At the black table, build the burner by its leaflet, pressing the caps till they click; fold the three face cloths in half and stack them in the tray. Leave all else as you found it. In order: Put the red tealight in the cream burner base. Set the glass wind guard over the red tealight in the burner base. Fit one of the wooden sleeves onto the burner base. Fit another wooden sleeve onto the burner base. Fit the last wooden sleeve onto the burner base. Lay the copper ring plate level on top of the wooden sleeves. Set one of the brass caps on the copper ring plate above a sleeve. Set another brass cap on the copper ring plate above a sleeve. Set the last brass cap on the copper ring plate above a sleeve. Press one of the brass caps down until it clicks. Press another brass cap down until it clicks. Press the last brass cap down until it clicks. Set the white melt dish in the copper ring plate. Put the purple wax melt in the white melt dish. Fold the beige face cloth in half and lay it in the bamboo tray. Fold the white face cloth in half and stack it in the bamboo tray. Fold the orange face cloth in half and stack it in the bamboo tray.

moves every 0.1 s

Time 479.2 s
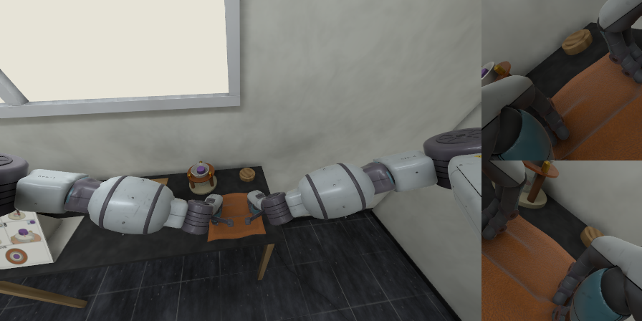C542 R517669347499600502473498596000t522552651i529572654m505570653e627560318 L474667340500600502496502400033t522469653i530416655m506416655e369563301 E495542

L500494500i500494500
L500495501
L500497501m500499500
hold
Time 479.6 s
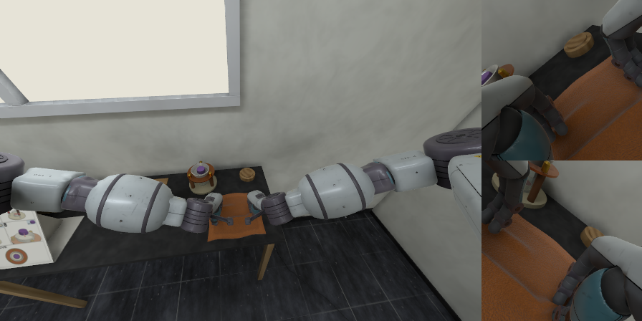C542 R517669347499600502473498596000t522552651i529572654m505570653e627560318 L473665341500600502496502400044t522474653i530410655m506410654e369562301 E495542

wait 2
L500502500
L500503500501500500500
L501504500
L501505500
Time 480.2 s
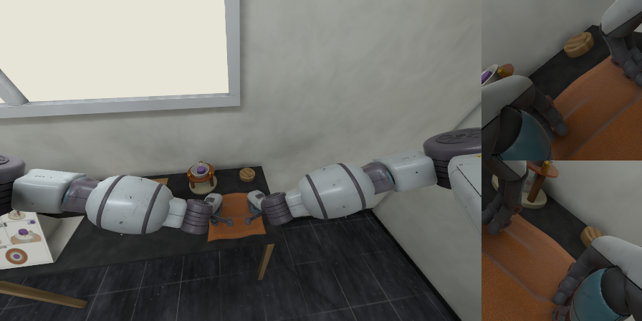C542 R517669347499600502473498596000t522552651i529572654m505570653e627560318 L474666340500600503496503400044t522474653i530410655m506410654e369563301 E495542

L501505500
L500504500501500500500
L500503501
Le501498502
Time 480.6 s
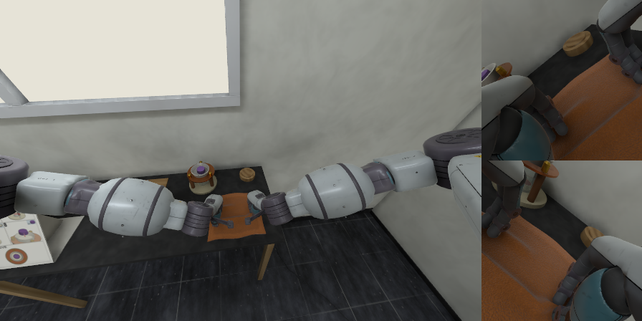C542 R517669347499600502473498596000t522552651i529572654m505570653e627560318 L474668340500600504496504400044t522474653i530410655m506410654e369565301 E495542

hold
hold
hold
L500502500
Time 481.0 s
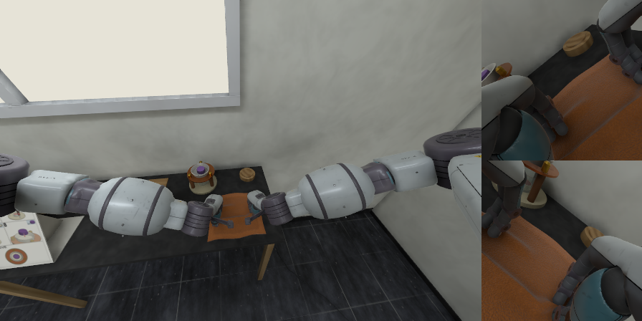C542 R517669347499600502473498596000t522552651i529572654m505570653e627560318 L474668340500600504496504400044t522474653i530410655m506410654e369564301 E495542

L500503500
L500503500
L500503501
L500503501
L500503500
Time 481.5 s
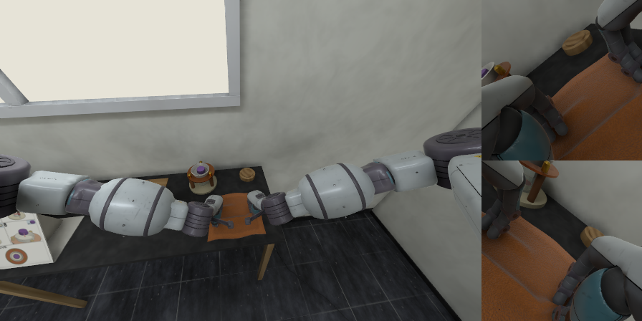C542 R517669347499600502473498596000t522552651i529572654m505570653e627560318 L474669340500600503496503400044t521474653i530410655m506410654e369565302 E495542

hold
L500503501
L500503501t500501501
Lt500501501
hold
Lt500502500
Lt501502500
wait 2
Lt501500500i500501500
Lt501495499i500504499m500501499
Lt501490499i500507499m500503500
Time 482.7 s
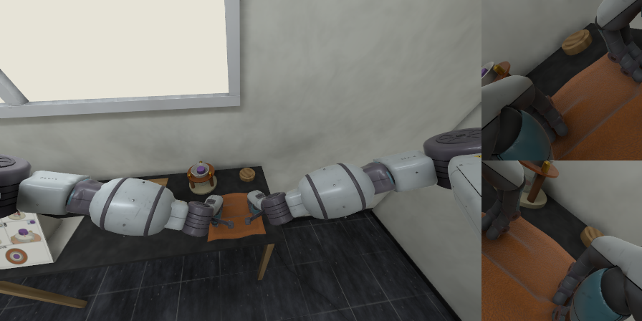C542 R517669347499600502473498596000t522552651i529572654m505570653e627560318 L474669340500600503496503400042t521473653i530412654m506411654e370565302 E495542

Lt501488498i500508498m500504499
Lt502482496i500510498m500505499
Lt502481496i500509498m500506499
Lt502484496i500509498m500506499
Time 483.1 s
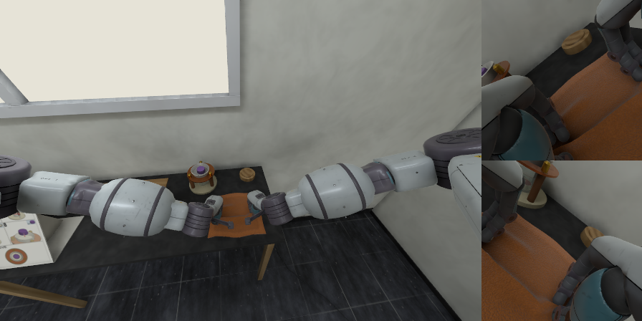C542 R517669347499600502473498596000t522552651i529572654m505570653e627560318 L474669340500600503496503400016t523456650i530424652m506417653e370565301 E495542

Lt501491498i500506499m500505499
L500502500t500499501i500502501m500503500
L500503500t499504502i500499501
Lt499506502i500498501m500501501
L500503500t499507502i500497501
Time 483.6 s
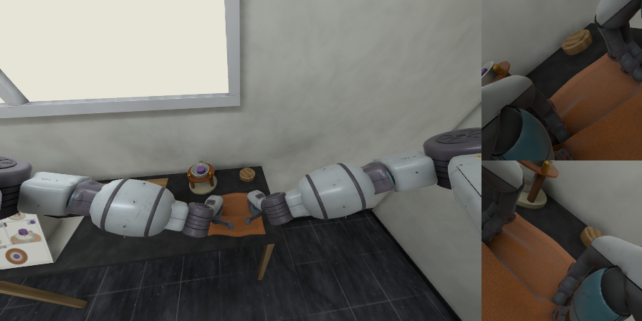C542 R517669347499600502473498596000t522552651i529572654m505570653e627560318 L474669341500600504496504400011t523454650i530426652m506420653e370565301 E495542

Lt499507503i500496502
Lt499507503m500500501
Lt499507502i500496501
Lt499509502i500495501m500499501
Lt499511502i500494501m500498501
Lt499511502i500495501m500497500
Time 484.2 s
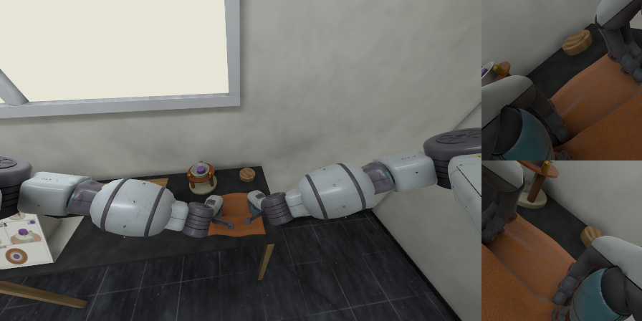C542 R517669347499600502473498596000t522552651i529572654m505570653e627560318 L474669341500600504496504400015t523456651i530422654m506420654e370565302 E495542

Lt498512503i500495501m500497501
Lt498513503i500495501m500497501
Lt499509503i500499501m500500501
Lt499510503
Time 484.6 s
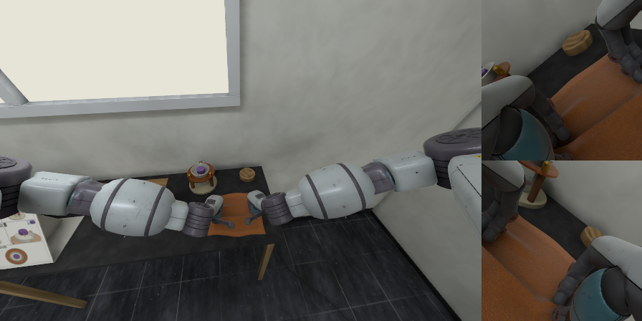C542 R517669347499600502473498596000t522552651i529572654m505570653e627560318 L474669341500600504496504400019t522458652i529419655m506419654e370565302 E495542

L499503499t499505501i500502500m500502500
Lt500501500i500503499
Lt500494499i500507498m500503499
Lt500491498i500509498m500504499
Lt501485496i500511497m500506498
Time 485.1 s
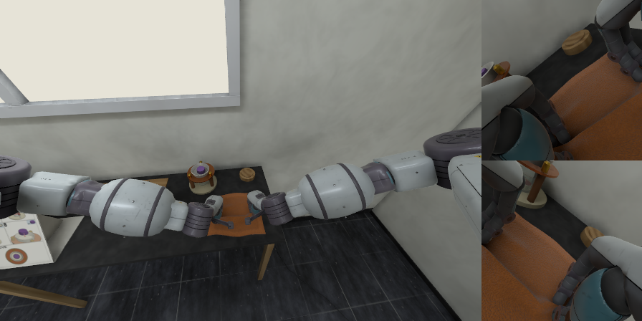C542 R517669347499600502473498596000t522552651i529572654m505570653e627560318 L474669340500600504496504400013t522456652i529425653m506421654e369565301 E495542

Lt501485495i500509497m500507498
Lt501486495i500509497m500507498
hold
L500503500t501489496
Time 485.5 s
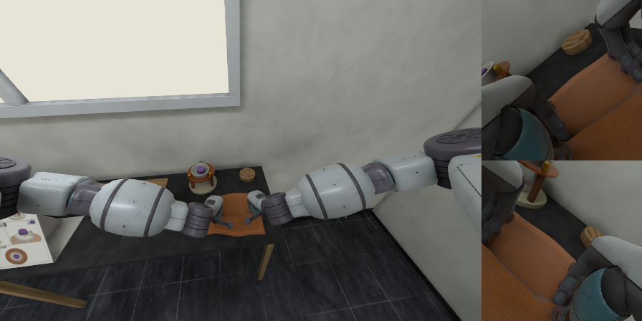C542 R517669347499600502473498596000t522552651i529572654m505570653e627560318 L474669340500600504496504400002t523450650i530428653m506428652e369565301 E495542

Lt501490497i500508498
Lt500492497i500507498m500501500
Lt500494499i500506499
Lt500490497i500508498m500502500
L500504500
Lt501484494i500512496m500504499
L500503500t501483494
Li499513496m500504499
Lt501483493i499514495
Lt501482493m501504499
hold
Li500514495
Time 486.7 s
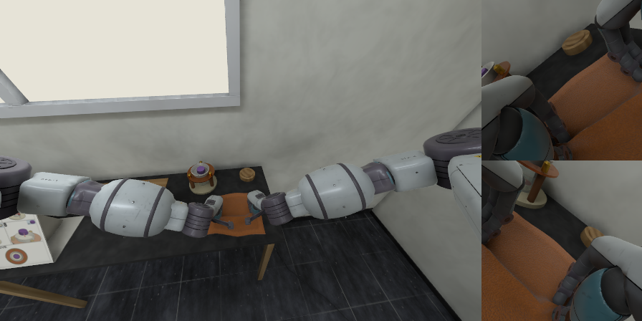C542 R517669347499600502473498596000t522552651i529572654m505570653e627560318 L474669341500600504496504400000t523450651i529429654m506431653e369566301 E495542

Li500515495
hold
Lt501481493
Lm500504498
hold
Li499515494m500505498
R501503501 L500503501
R501501501 L500501501
R501499501 L500499501t501480492
R501497501i500484494 L500496501
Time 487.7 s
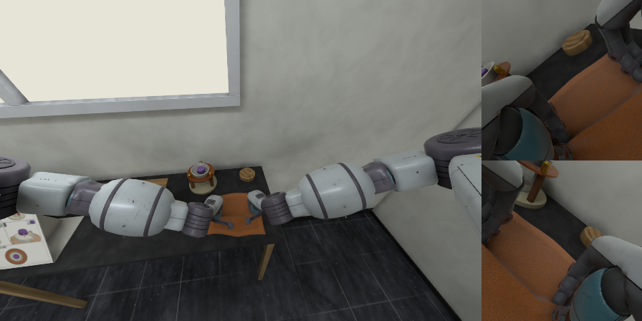C542 R517669347499600502473498596000t522552651i529572654m506570653e627560318 L474668340500600504496504400000t523450652i529429654m506432653e369565301 E495542

R501494500 L500493501
R500491500 L500491500
R500489500m501496498 L500489499499501500500
R499487500499500499500e500489501 L500488499e498489501
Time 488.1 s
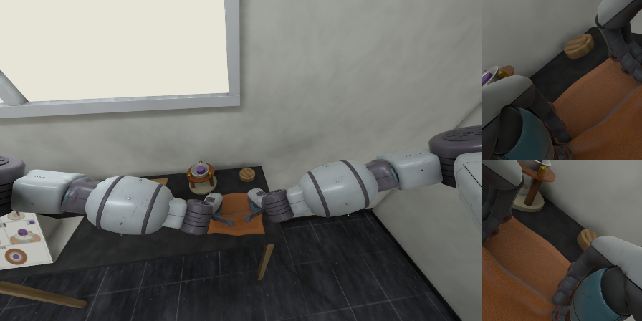C542 R517665347499600502473498596000t522552651i529573654m506569653e628558317 L474665340499600503495503400000t523450652i529429654m506432653e368563300 E495542

R499486500e500488502 L500486501499500500500e499488501
R500485500e501489500 L500485501e499489500
R501484500e503489499 L500484500e498489500
R500483500e502488499 L501482500499500500500e498488500
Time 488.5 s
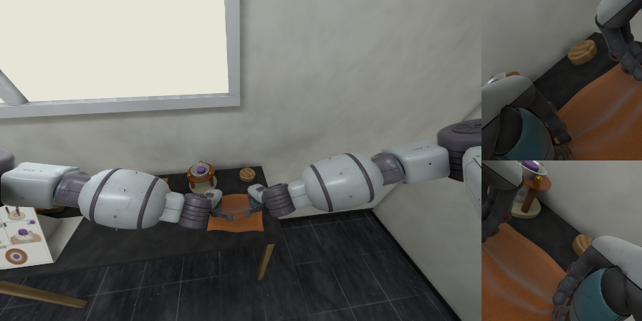C542 R517659347500600501473499596000t522552651i529572654m506569653e629553317 L474659341500600503495503400000t523450652i529429654m506432653e367558301 E495542

R500482500e502488499 L501482500e498488500
R499480501499500500500e503487499 L500480501499500500500e497487499
R499480501e503487499 L500480501e497486499
R500479501e503487498 L500479501499500500500e497486499
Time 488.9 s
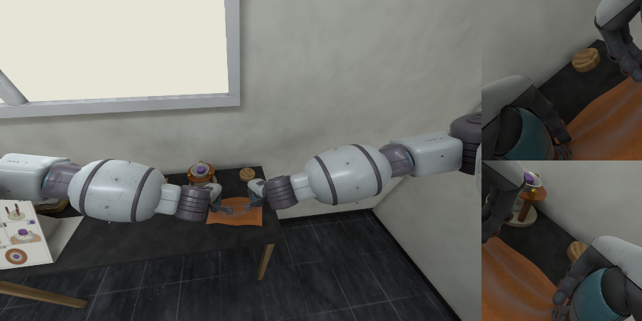C542 R517651348500600501473499596000t522552651i529572654m506569653e630548317 L474650341500600501495501400000t523450652i529429654m506432653e366552300 E495542

R500479501e503486498 L500479501e497486498
R500480500499501499500 L500480500499500500500e497486498
R500479500 L500479500e498485498
R500481500 L500481500e498487499
